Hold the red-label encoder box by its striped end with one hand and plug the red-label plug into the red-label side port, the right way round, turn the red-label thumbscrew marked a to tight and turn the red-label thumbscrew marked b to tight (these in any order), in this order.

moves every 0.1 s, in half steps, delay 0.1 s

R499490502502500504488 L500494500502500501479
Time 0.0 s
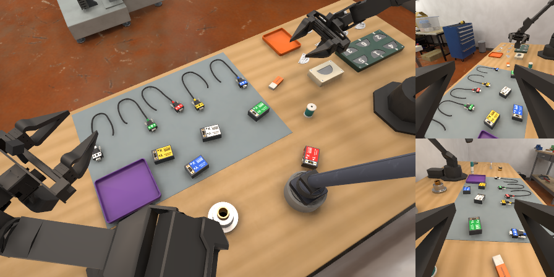C559 R553623406410510457457494590066 L436588315550507586584519449066

R501490496502498501500 L500496503500508497500
R503490485502496497500 L503498510499522492500
R506494463504490491500 L509504519492542484500
R509498438507484483500 L517512529487562481500
R513504416509478477500 L525526547478582482500
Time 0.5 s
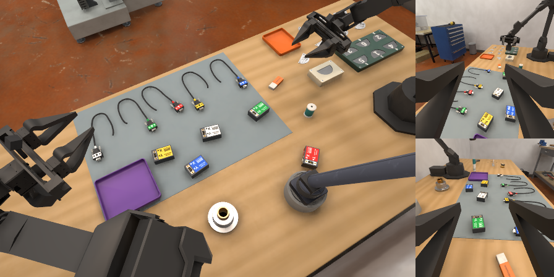C559 R554624403412514455454496589054 L437590317562506578577512438045

R513510404511476471500 L536540567472600490500
R512512403515474472500 L545556585471608504500
R509510404518472474500 L549572598476608520500
R511508405522472476500 L550582606487600535500
R511508405522472479500 L548586612499592546500
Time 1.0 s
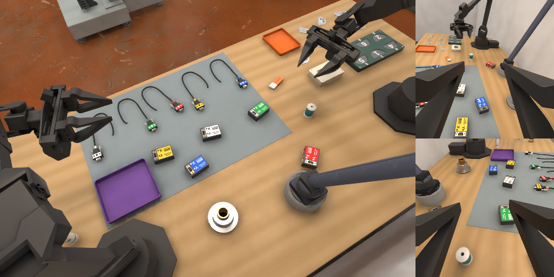C559 R556628384427535442439504579054 L445601332597516519520494402045

R511508405525474481500 L547586614510582551500
R512512403526474484500 L545586617519572553500
R511518405525474486500 L544588619525564552500
R508528405525472486500 L540590621530558551500
R506536409525474488500 L538592620534552549500
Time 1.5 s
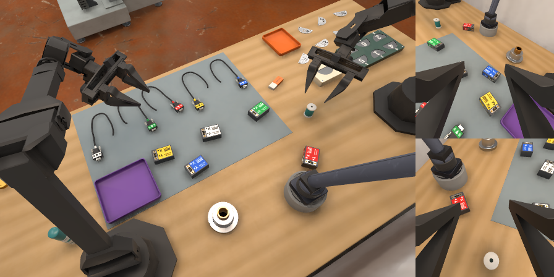C559 R560634364446555436426505567054 L454620355583548471468499405045

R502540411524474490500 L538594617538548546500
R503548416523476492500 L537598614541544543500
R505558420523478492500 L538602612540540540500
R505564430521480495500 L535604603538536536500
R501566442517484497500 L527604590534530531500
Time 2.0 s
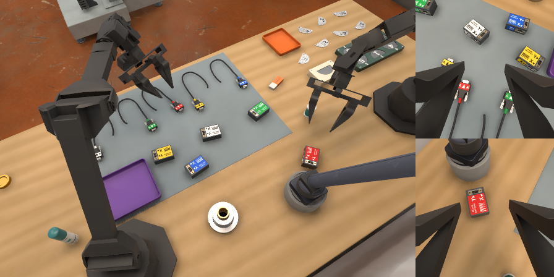C559 R563645347463569438416503554054 L462641377552577464438505421045

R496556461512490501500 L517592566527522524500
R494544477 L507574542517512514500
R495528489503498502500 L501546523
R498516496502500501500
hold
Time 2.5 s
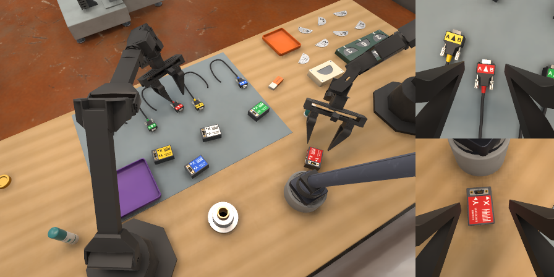C559 R563656340468574441412500548054 L465659386537587468428505430045

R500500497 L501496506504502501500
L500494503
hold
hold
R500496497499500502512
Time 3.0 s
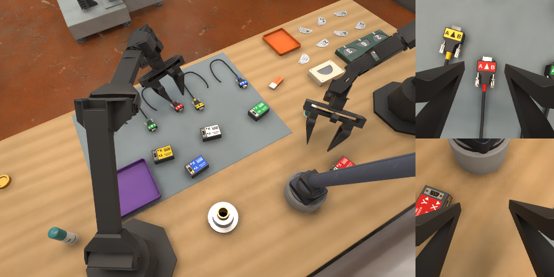C559 R563656340468574441412500548054 L465660387537587469428505431045

R509490491496500502500
R521482483493500500500
R544478472487500498500
R564474464482500495500
R579476458479500492500
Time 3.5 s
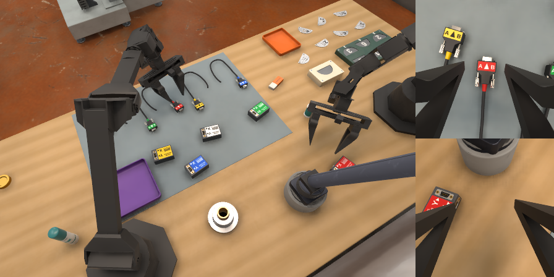C559 R567656338469573438413504548066 L465660387537587469428505431045

R580478456479500492500
R566480461482500495500
R548482473485500497500
R529486483
hold
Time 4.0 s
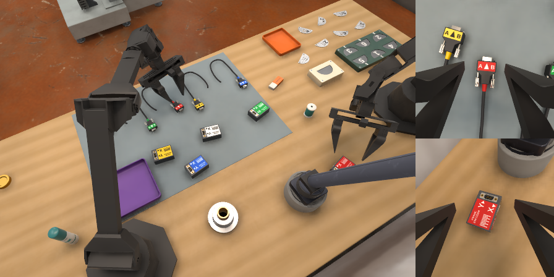C559 R581654331474567431413515548066 L465660387537587468428505431045

hold
hold
R501500496499500502500 L503482502506504499500
R501514496501502498500 L504482501508506499500
R501532496502506497500 L505504496506506499500
R501548496 L506530495503506500500
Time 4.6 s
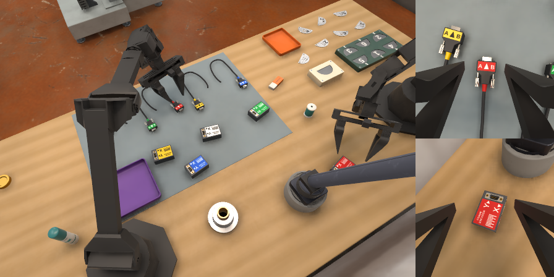C559 R582655331474566430413516548066 L465660387537587468427506432045

R499556494501506498500 L505538496
R498558496501506498500 L504542501503504500500
R497548498 L503534502
R494534501500506500500 L502522504
R487512501501504506500
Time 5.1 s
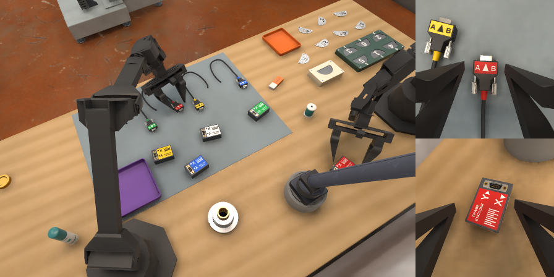C559 R582665330473568432415516550066 L465668386536587468426506434045

R477496501503502510500 L503500502503500500460
R473492503506500512500 L503496502503500500460
R469494505511500512480 L503494502503500500460
R470496508511500512500 L502492504503502500465
R475500507510500510500
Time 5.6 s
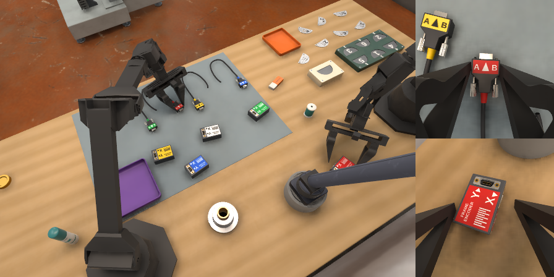C559 R579667331469569434415512552066 L465671386536587468426506433031

R479498505
hold
hold
R490494498499500504460
R491494499499500504460
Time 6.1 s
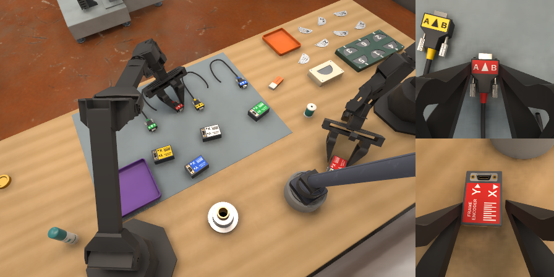C559 R577668332467571438415506552046 L465671386536587468426506434028

R491494499500500503460
R491494499500500503490
R491494499500500503490
R491494499500500503490
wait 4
R491494499500500503510
R491494499500500503508
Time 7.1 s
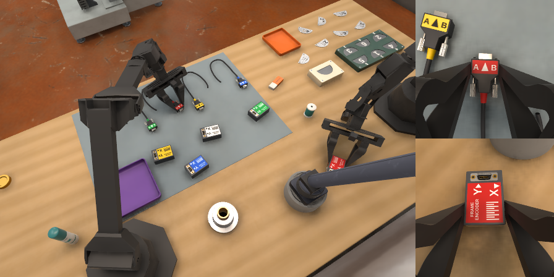C559 R577668332467571438415506552040 L465671386536587468426506434028

hold
hold
R496492502498502503500
R503494507
R509494509496502502500
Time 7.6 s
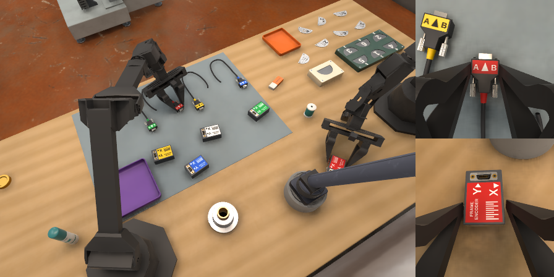C559 R577668333467571438415505552048 L465671386536587468426506434028

R507492507
hold
R499488502498500503460
R497488500498500503460
R498488499498500503460
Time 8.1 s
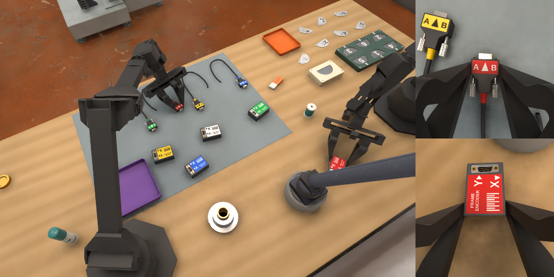C559 R578669334467571438415506552041 L465671386536587468425506434028

R497488498498500503490
R497488498498500503490
R497488498498500503490
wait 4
R500476500 L504470508504500501500
R498458503497502508500 L506446512506500502500
R477422508499502522500 L505412513511500505500
R449392518507504539500 L505382513516500511500
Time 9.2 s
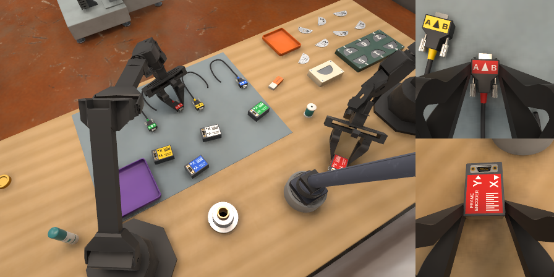C559 R579666334466570437415506553040 L465669386535587467426505433028

R419376531516508553500 L504358508527498521500
R393374545527512563500 L505346503537496531500
R378390556535516561500 L504352498547496541500
R366408562543518557500 L503362492554496545500
R355420567548522551500 L503372492560498547500
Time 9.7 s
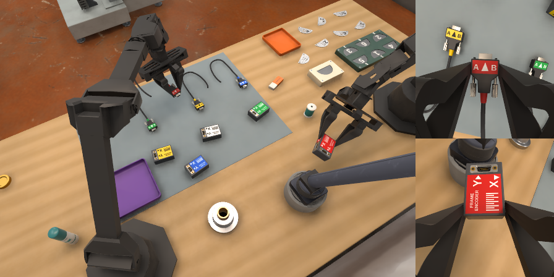C559 R563647341441564450422471555040 L465649386518597482427501431028

R347428568551526546500 L502378494564502548500
R343442571553528540500 L501388496568506546500
R343450571556528535500 L502394497571510542500
R345458572559528531500 L503400495571514538500
R345464572559530527500 L505402496572520533500
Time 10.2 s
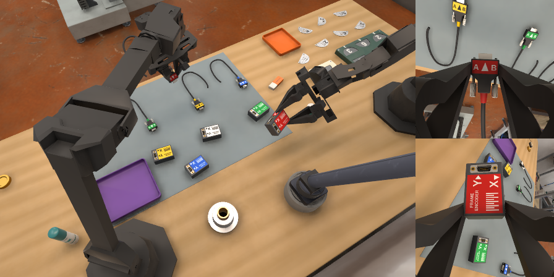C559 R534638355419557485444432547040 L466632384486597522425504434028

R345466574558534526500 L507408493571526531500
R344470576556536525500 L509412491572532526500
R343476578554538524500 L512418489570536522500
R344480579554538524500 L518426488567542520500
R354482579550540526500 L522438489562544516500
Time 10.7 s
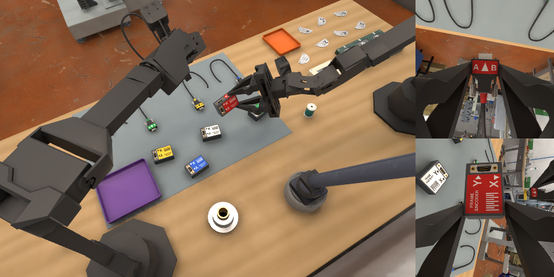C559 R503636370413543525463410525040 L467619383477573564413514453028

R368480576545540527500 L528454488554544514500
R396478561534532524500 L530478492538536509500
R426474543525524520500 L527498497521524508500
R454472527514514515500 L520500499511514505500
L513494499
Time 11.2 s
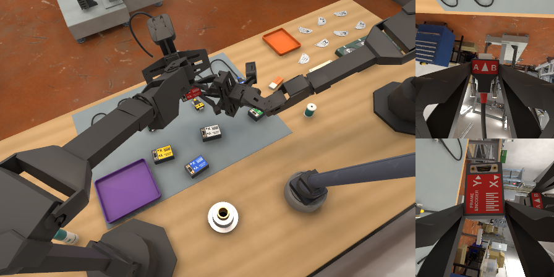C559 R481637382418522553478403506040 L472617382489552585404517478028

L507492500
hold
L503490500
R495468504 L502486494
R494464501501500508500 L498484489506502499500
L497486480507500500500
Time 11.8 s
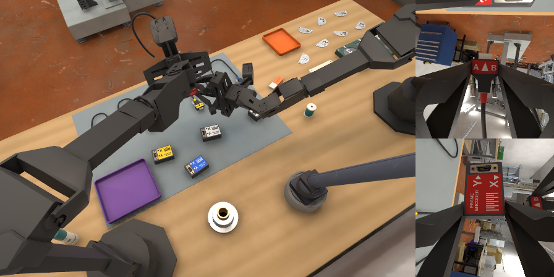C559 R480637383419521554479402505040 L473618381490551585403516479028

L497486473
L497488469510500500500
L496494468
L496498471509500501500
L498502472508500503500
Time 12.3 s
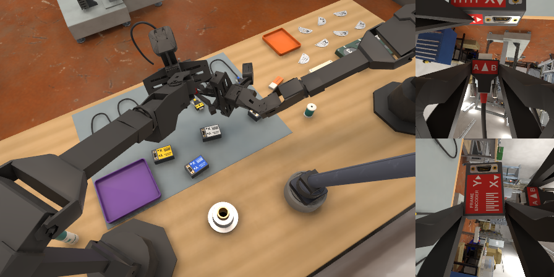C559 R480637383418520554479402505040 L472620377489550586404516479028

L497512476505500503500
L499520480
L499516487503500502500
L500510493
hold
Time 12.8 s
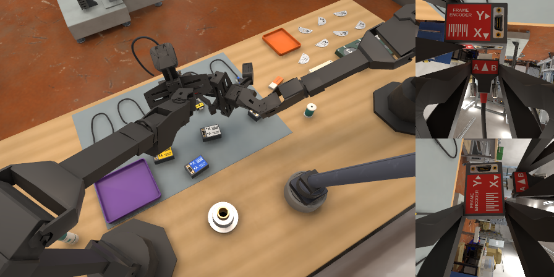C559 R480637383418520554479402505040 L472626373488549586404516478028

hold
hold
hold
R496466502 L500482500504498498500
R496464502 L501470498508494496500
L501466498509492494500
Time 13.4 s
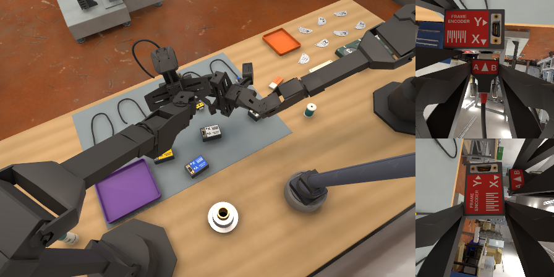C559 R480637383418520554479402505040 L471627372487548587404515478028

L502464497509492494500
hold
hold
hold
hold
L505476506506500495500
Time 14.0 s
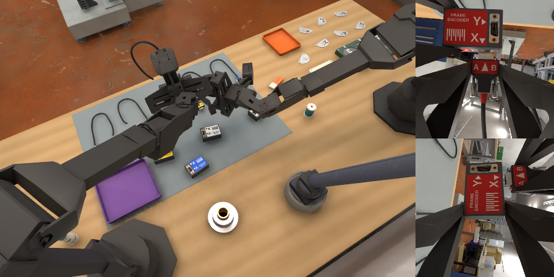C559 R480637383418520554479402505040 L471626371484548586405516474028

L507484507505500496500
L507492505502502497500
L506500502
L506506502500502500500
L502508501
L500510503500500500500
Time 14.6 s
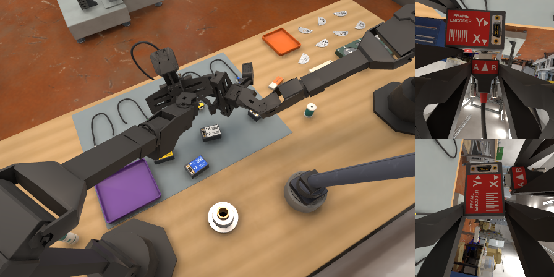C559 R480637383418520554480402505040 L472627371485548586405517474028

L499510502
L500510500
hold
hold
hold
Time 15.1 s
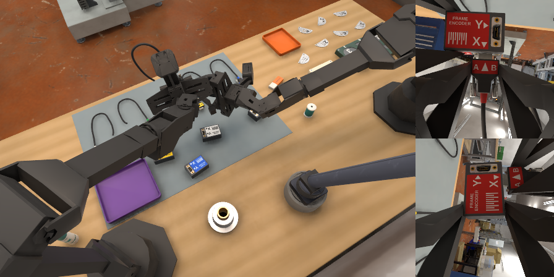C559 R480637383419520555479402505039 L471628372485548587405518474028

L497500498500500500500
L495492497501500498500
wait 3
L497508498
L498522499498500499500
L500534500497500498500
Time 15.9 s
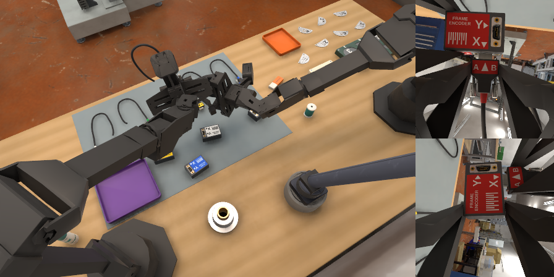C559 R480638383419520554479402505039 L471628371485547587405519474028

L502544501494502498500
L504550501494502498500
L506556499492502497500
R492440494500500514500 L505560496
R491434491 L506566495490502498500
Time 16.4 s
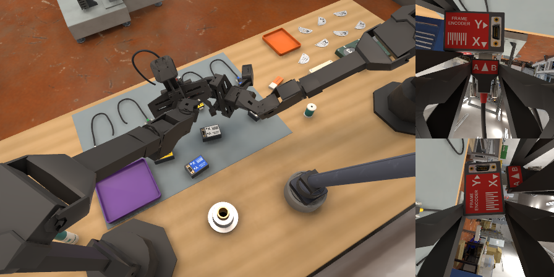C559 R480641384420523555475403505039 L471632373486547587406522473028

L507568493
L510570492488504499500
L511564488
hold
hold
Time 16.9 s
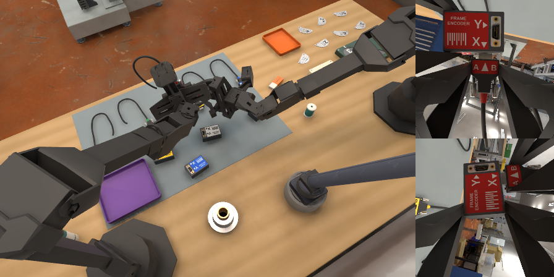C559 R481645386421525556473404505039 L471637374486546587408526472028

hold
L512524486489506505500
L512500489494506505500
L511480488
L511460488499504504500
L509446491
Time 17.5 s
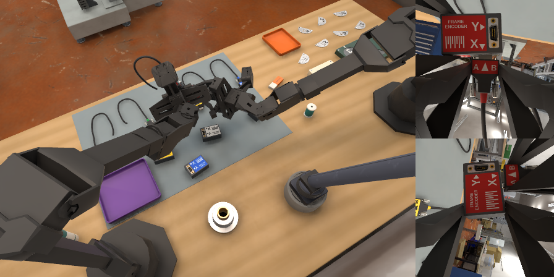C559 R481645385421525556473404504039 L471637373486548587406522473028

L507436493506502502500
L507436497
L507438500508500499500
L503450502
hold
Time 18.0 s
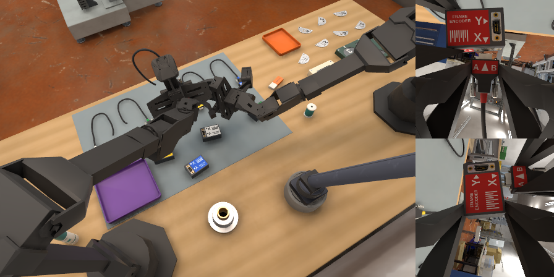C559 R480642383419522555477403504039 L471631371485549586405518474028

hold
hold
R494430498 L502474501508502496500
R494434498 L498482499507502493500
L496488499508502489500
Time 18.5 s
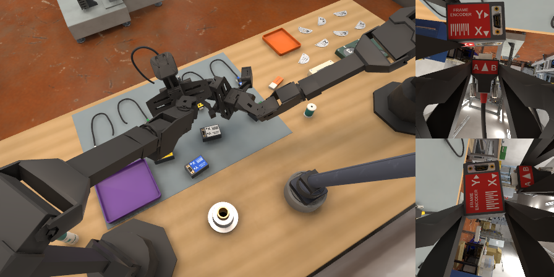C559 R480641383419522555477403504039 L471629371485549586405518473028

R495438497499500512500 L493494500506502487500
L493500503505502489500
L496504502503502492500
L499502502
R495438497 L499498502
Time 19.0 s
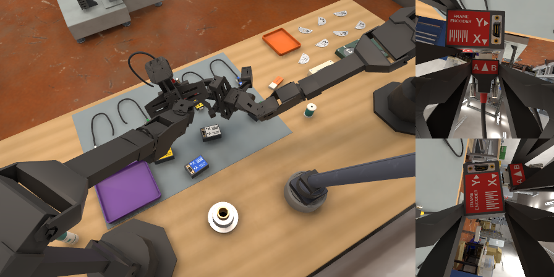C559 R480641383419522555477403505039 L470632371489548587407526474028

hold
hold
R495440497 L497482505504500498500
R495442497 L497470508507500497500
R495444497 L494464508
L496462509
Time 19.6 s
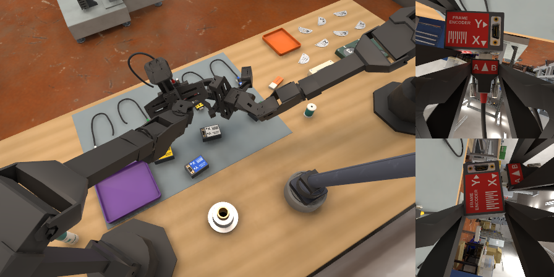C559 R480641383419522555477403505039 L470632371489548587407525474028

hold
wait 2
L504476508507500497500
L505484506506500499500
L505492503503500500500
L504502501502500501500
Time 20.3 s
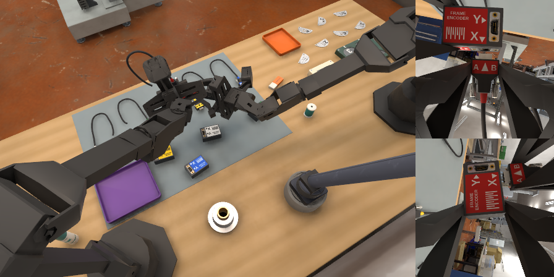C559 R480641383419521555477403505039 L469631372489548587407526474028

L504508501
L507510500500502500500
L507510500
R495444497500500510500 L506512499498502499500
L506512499
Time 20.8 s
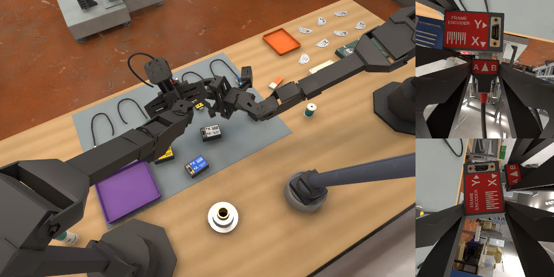C559 R480641383419521555477403505039 L470632372489548587407526474028

hold
hold
hold
L506514499498502499500
L508522499
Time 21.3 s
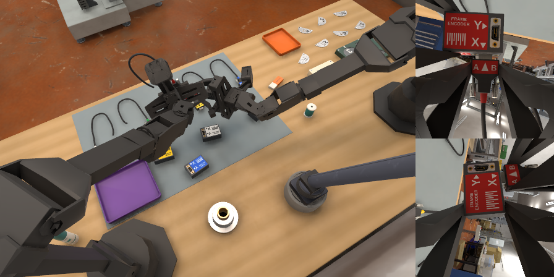C559 R480641384420522555476403504039 L470633372489548587407526474028

L510532500497502498500
R491440491 L511540498495502497500
L512548496
L515556496492504497500
L516562494491504499500
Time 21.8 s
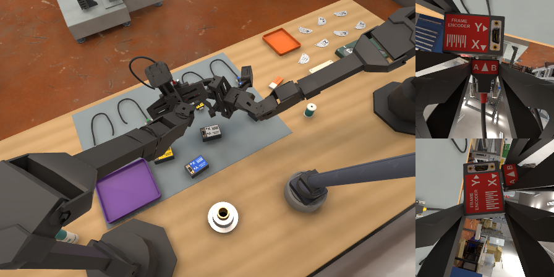C559 R480643385421524556474404504039 L470636374490547588408530473028

L519568491488504499500
L519568491
L518570488490504498500
L518564485
hold
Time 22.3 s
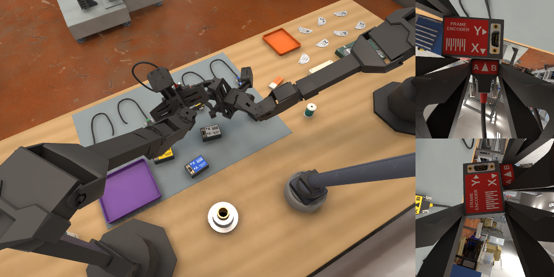C559 R481647387422526557471404503040 L470641375490546588410533472028

hold
hold
L520528482489506502500
L520504485492508501500
L515482486495506504500
L509464487498506506500
